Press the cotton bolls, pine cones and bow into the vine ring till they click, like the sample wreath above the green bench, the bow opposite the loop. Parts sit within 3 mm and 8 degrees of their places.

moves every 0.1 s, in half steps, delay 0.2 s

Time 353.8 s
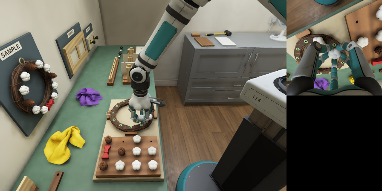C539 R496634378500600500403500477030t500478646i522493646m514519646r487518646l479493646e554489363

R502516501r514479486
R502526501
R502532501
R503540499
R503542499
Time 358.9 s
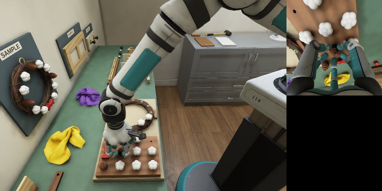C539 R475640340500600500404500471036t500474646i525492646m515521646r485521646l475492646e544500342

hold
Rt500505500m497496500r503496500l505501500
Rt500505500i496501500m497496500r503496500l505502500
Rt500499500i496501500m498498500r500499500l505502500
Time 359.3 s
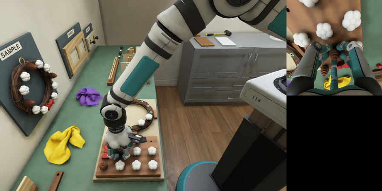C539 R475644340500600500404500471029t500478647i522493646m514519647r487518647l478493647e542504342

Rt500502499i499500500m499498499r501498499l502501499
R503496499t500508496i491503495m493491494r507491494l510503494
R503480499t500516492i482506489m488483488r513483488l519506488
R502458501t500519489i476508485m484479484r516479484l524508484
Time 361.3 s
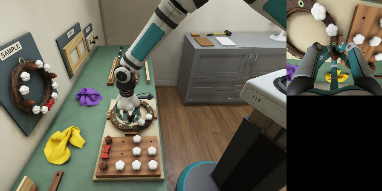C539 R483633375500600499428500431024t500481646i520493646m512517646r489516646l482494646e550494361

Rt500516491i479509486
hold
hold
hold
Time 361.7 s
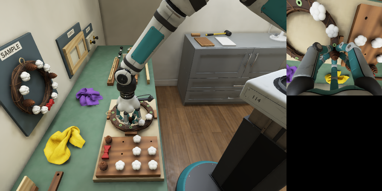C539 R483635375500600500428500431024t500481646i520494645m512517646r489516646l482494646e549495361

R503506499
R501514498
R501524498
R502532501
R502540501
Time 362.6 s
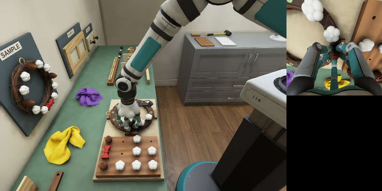C539 R483643375500600500428500431023t500481646i520493645m512516646r489515645l482494645e545501362

R503486499
R503482499
R503482499
hold
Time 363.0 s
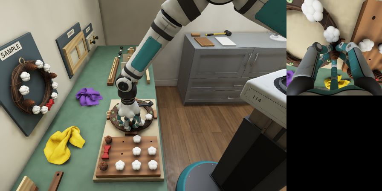C539 R483643375500600500428500431024t500480646i520493645m512516646r489515646l482494646e546501362

hold
hold
hold
R501504498
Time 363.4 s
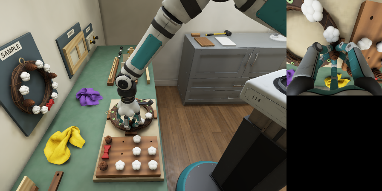C539 R483641375500600499428499431024t500480646i519493645m512516646r489515646l482494646e546499361

R501512498t500513493i483506491m489485490r511485490l518506490
R503512499t500505498i494502497m496495497r504495497l506502497
Rt500499500i500499500m500501500r500501500l499500500
hold
Rt500499500i500500499m500500499r500501500l499500500
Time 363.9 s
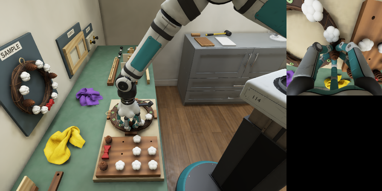C539 R483643375500600499428500431024t500480646i520493646m513517646r489516646l482493646e546501362

Ri500500499m500500499r500500499
Rt500497500i503500500m501502500r498502500l497499500
Rt500496500i504499500m502503500r497503500l496499500
Rt500496499i504499500m502503500r497504500
Ri502499500
R503494499t500499500i501500500r499502500l498500500
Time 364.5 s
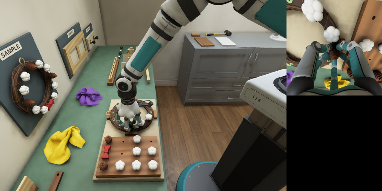C539 R483643375500600500428500431032t500476647i523492646m514519646r486518646l478492646e546501362

R501476498t500499501i500501501m500501501
R501456498r500501501
R505430493
R511414483500502500500t500498500i502499500m501501500r499502500l498499500
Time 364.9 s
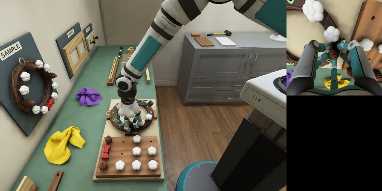C539 R483641375500600500428500431037t500473646i525491646m516522646r484521646l475492646e546500361

R520418456500514500500i502499500
R530440431500528500500r499501500
R534472422501534498500m501501500
R532496428501532498500l499500500
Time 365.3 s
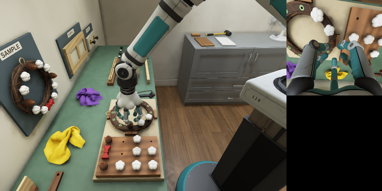C539 R485626371499600500425499434040t500472647i527491646m516523647r484523646l474491646e553488358

R523512448500520500500
R515516471
R508512491498502499500
hold
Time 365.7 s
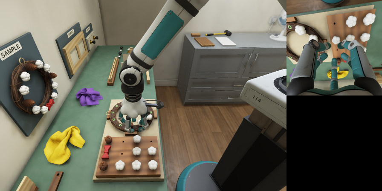C539 R491623356500600501413500451042t500471647i527491647m517523647r483523647l473491646e557483350

R502498501
hold
R502502501
R502524501
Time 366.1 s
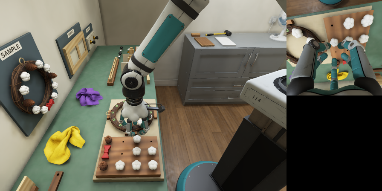C539 R491625355500600500412500452042t500471647i527491647m517523647r483523647l473491646e556484350

R502550501499500502500
R503568499
R502572501
R502556501
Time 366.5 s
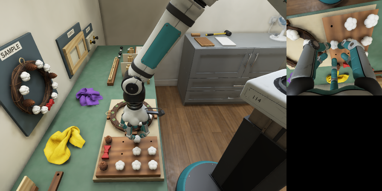C539 R491632355500600500412500452042t500471647i527491647m517523647r483523647l472491646e553487350

R503536499t500502500i499501500m499499500r501499500l501500500
R503516499t500505500i495502500m497496500r503496500l504501500
Rt500505500
Rt500505500i495501500m497496500r503496500l504501500
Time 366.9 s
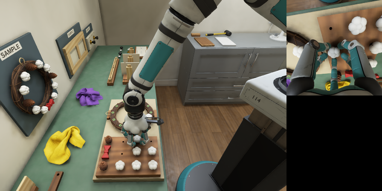C539 R492643355500600500412500452041t500472647i527491647m517523647r484523647l473491646e548495351

Ri495501500m497496500r503496500l504501500
Rt500500499i498501500m500499500r500500499l504501501
Rt500505498i495502498m497495497r503495497l504501498
R502496501t500512494i486505492m491487492r509487492l513504493
R502480501t500518491i477507486m485480486r515480487l521507486
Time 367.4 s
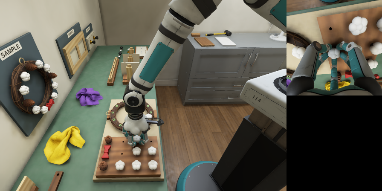C539 R491643355500600500412500452034t500476647i523492647m515520648r486520647l477492647e547495351

R499456502t500519490i475508485m484479485r516478485l524508485
R494432508i476508485
R486420517l523507486
R469432539
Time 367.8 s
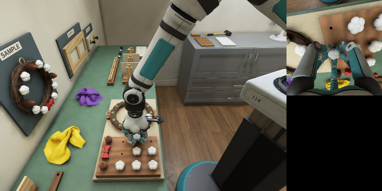C539 R491639355500600500412499452030t500477646i521493646m514518646r486519646l478493646e549492351

R447452560
R435478574
R434496576
R442520567
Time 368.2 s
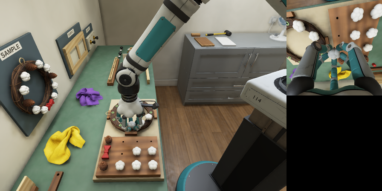C539 R484625362499600500412499452030t500478646i521493646m514518646r486519646l478493646e553488354

R454534553
R473542532
R488536514
R499524502
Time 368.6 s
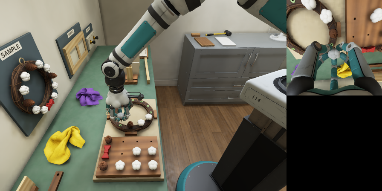C539 R471629377500600499412500452030t500478646i521493646m514518646r486519646l478493646e547499361

R501510498
hold
R503498499
hold
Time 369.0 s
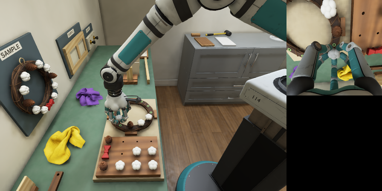C539 R470635378500600500412500452030t500478646i521493646m514518646r486519646l478493646e544504362

Rm483481486r516480486l523506486
R503500499
R503506499
R503514499
R502522501
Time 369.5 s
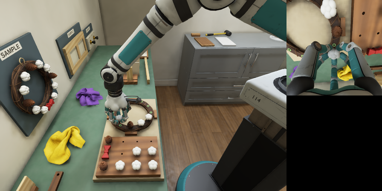C539 R470635378500600500412500452030t500478646i521493646m514519646r486519646l478493646e544504362

R503532499
R503540499
R503542499
R503528499
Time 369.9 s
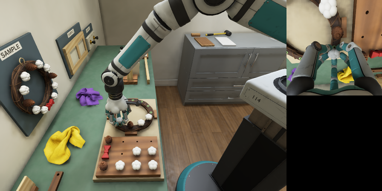C539 R470640379500600500412500452030t500478646i521493646m513519646r486519646l478493646e543507363

Rm485480486r515479486l522507487
R500504500
R500486500
R500482500
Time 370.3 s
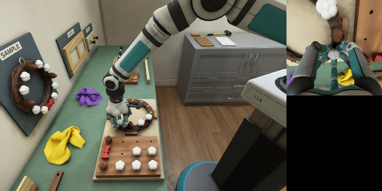C539 R470643378499600500412499452030t500478646i521493646m514518646r486519646l478493645e541510363

R502482501
hold
hold
R501494498
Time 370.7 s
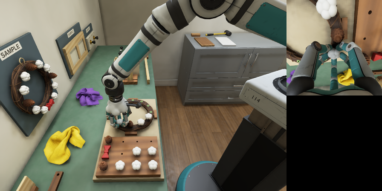C539 R470642379500600500412500452030t500478646i521493646m514518646r486519646l478493646e542508363

Rl523508486
R501496498
R501504498
R501510498t500514493i482506490m489485490r512484490l518506490
R501510498t500505498i494502497m496494497r504494497l506502497
Rt500499500i500499500m500500501r500500501l499500500
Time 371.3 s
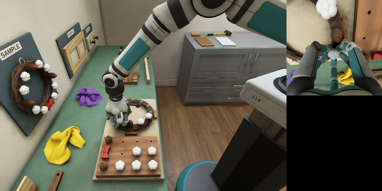C539 R470641379500600499412499452030t500477646i521493646m513518646r486518646l478493646e542508363

Rm500501500r500501500
R503500499i500500499r500501500l499500500
Rt500500499i500500499m500501499r500501499
Rt500497499i502500499m502502499r498502499l498499499
Rt500495500i505499500m503504500r497504500l495499500
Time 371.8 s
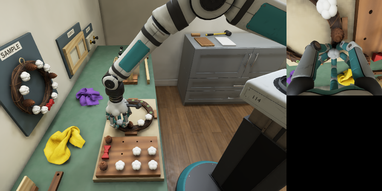C539 R470643378500600500412500452034t500475647i523492646m515520647r485520647l476492646e542509363

Rt500495500i506499500m503504500r497504500l494498500
Ri504499501r499503501l497499501
R503494499t500499500r500501500
R503476499l501500500
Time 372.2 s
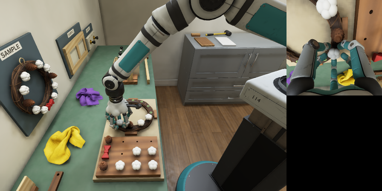C539 R470643378500600500412500452043t500470646i527491646m517523646r482524646l471491646e542509363

R503456499
R507432493l501500500
R514418480t500501500i499500500m499500500r501499500
R526422455t500502499i496501499m498498499r502497499l503501499
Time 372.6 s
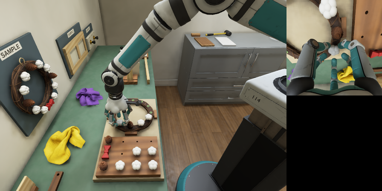C539 R470637378499600500412499452044t500470646i528491647m518524646r482524647l471491646e543506362

R539440432t500506498i491503497m495493497r506492497l509503497
R549464415t500500501i499500500m500500501r501500500l501500500
R552484410t500503499i496501498m498496498r503496498l505502498
R556496407t500497502i505498502m502503502r497504502l496499502
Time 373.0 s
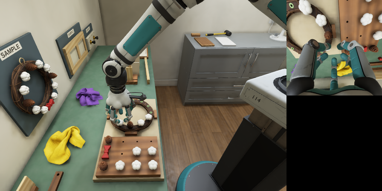C539 R476622368499600500412499452036t500473645i523492645m515521645r485520645l476492645e550493357

R554500411
R547504421t500498501
R540508435
R528512456
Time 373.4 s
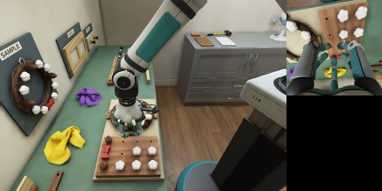C539 R487622348499600500412500452040t500471647i526491646m516523646r484522646l474492646e555484348

R517514475
R508510491
hold
hold
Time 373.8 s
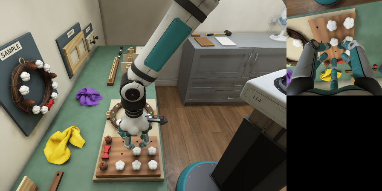C539 R492625340500600500412500452041t500471647i527491647m517523647r483523647l473491647e557483342

hold
R500524500
R500552500
R502570501
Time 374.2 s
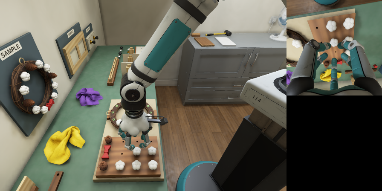C539 R492625340500600500412499452041t500471647i527491647m517523647r483523647l473491647e557483342

R501570503
R501556503
R502536501t500502500i498501500m499498500r501498500l502501500
R503516499t500505500i495502500m497496500r503496500l505502500
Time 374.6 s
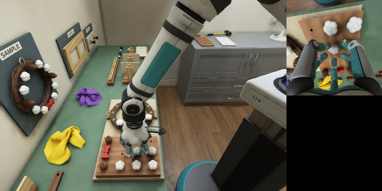C539 R491640340500600500412500452041t500471647i527491647m517523647r483523647l473491647e550492342

Rt500505500
R502498501t500505500i495502500m497496500r503495500l505502500
Rt500501500i494502500m500499500r504495500l503501500
Rt500504499i495502498m497496498r503496498l505501498
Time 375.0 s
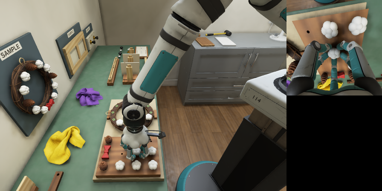C539 R491643340500600500412500452034t500475647i524492647m515520647r485520647l476493647e547495342

Rt500511494i486504492m491488492r509488492l515504492
R502496501t500517491i477507486m485481487r514481486l523507486
R502478501t500519489i475508484m484479485r516479484l525508484
R501456503t500518490
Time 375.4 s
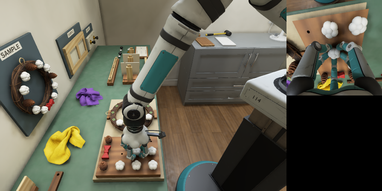C539 R491643340500600500412500452031t500477647i522493647m514519646r486519647l478493647e547495342

R495432511
R489420524501498498500
R472430549501492498500
R454452571500484500500
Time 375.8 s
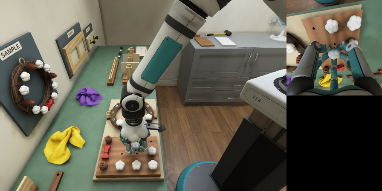C539 R490633341499600500412499452030t500477646i521493646m514519646r486519646l478494646e551490343

R446478587500474500500
R442492591500468500500
R443498594500468500500
R444498593500468500500
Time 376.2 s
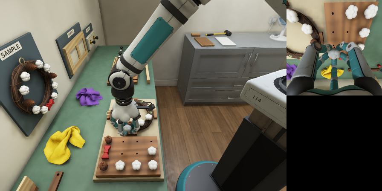C539 R481624356500600500420500440030t500477646i521493646m514519646r486519646l478494646e553488349

R444500593502466501500
R444504590502466501500
R450518580502472501500m484480486l524506486
R459534564502480501500
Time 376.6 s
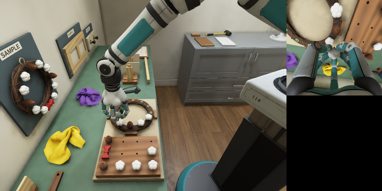C539 R468625376500600500437500422030t500477646i521493646m514519646r486519646l478494646e547497359

R476542539502488501500
R490538518
R499524504
R503510499
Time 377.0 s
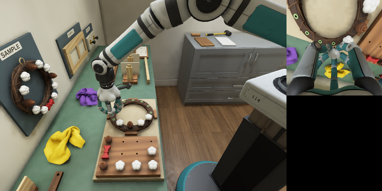C539 R460632388501600500448500414030t500477646i521493646m514519646r486518646l478494646e542511366

hold
hold
hold
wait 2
R502498497
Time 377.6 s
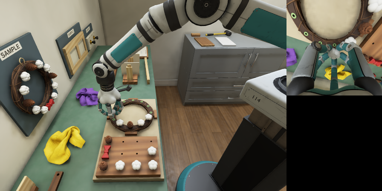C539 R460635389500600501448500415030t500477646i521493646m514519646r486518646l478494646e541514366

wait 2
R504498498
hold
R503498499
R503504499m484481486r516479484
R504514501
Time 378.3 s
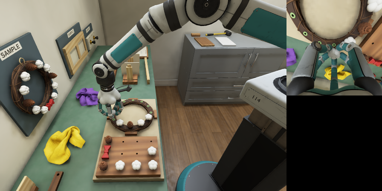C539 R460635388500600501448500415030t500477646i521493646m514519646r486518646l478494646e541513366

R503524499
R502532501
R503538499
R503540499
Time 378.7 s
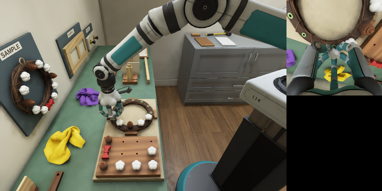C539 R460638388500600501448501415030t500477646i521493646m514519646r486518646l478493646e540515367

R501528498499500502500
Rm485480486r515480485l524508485
R501504498
R502484497
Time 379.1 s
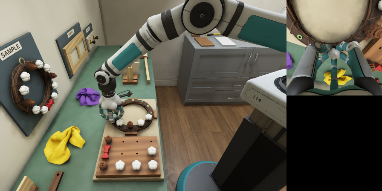C539 R460643388499600500448500415030t500477646i521493646m514518645r487518646l479493646e539520367

R501480498
hold
R501482498
R501486498
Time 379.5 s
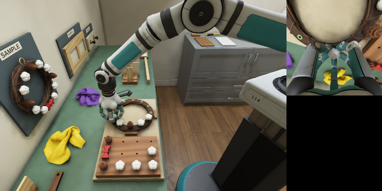C539 R460642388500600500448500415030t500477646i522493646m514518646r486518646l479493646e539518367

hold
hold
R499500497
R499508497t500514493i481506489m488485490r511485490l519506490
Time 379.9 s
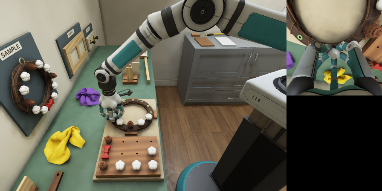C539 R460641388500600500448500415030t500477646i522493646m514518646r487518646l479493646e540517367

R501508498t500505498i493502497m496495497r504494497l507502497
Rt500499500i501500500m500500501r499500500l499500500
Rm500501500
Rt500499500r500501500
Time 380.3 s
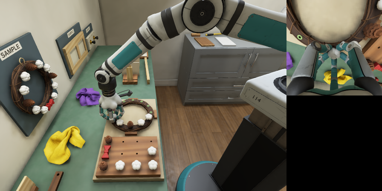C539 R460642388500600500448500415031t500476646i522493646m514518646r486518646l478493646e539518367

Ri500500499m500501499l500500499
Rt500498499i502499499m501502499r499502499l498499499
Rt500496499i504499499m502503499r498503499l496499499
Ri504499500m502503500l496499500
hold
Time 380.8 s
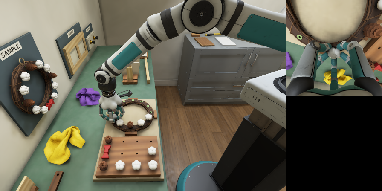C539 R460643388500600500448500415036t500473646i525492646m516520646r485520646l476492646e539519367

R503494499t500499501r499502501
R503478499m500501501
R501456498m500501501
R501432491
